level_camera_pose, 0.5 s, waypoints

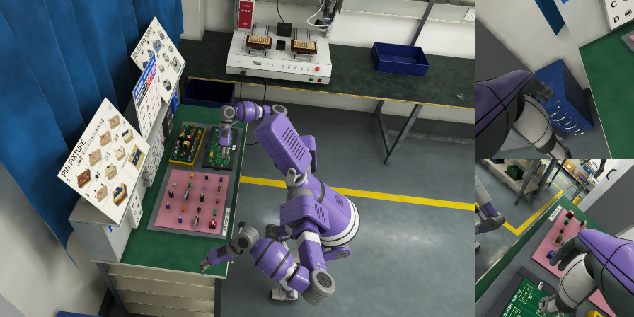R 8 1364 1302, -5 100 -2, -7 -2 -100, 53, tips 15 13 125, 24 81 126, 6 81 126, -10 40 66. L -10 1283 613, 0 100 0, 98 0 19, 96, tips 15 12 123, 21 -106 124, 4 -106 125, -13 -107 122. Base. Camera 1480, 4 73 68, 100 -6 0
R502841576495600498493498400053t500500500i500500500m500500500r500500500 L497821403500600500598500519096t500500500i500500500m500500500r500500500 B500500500

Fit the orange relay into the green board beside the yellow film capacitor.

R502841576495600498493498400054 B494541500
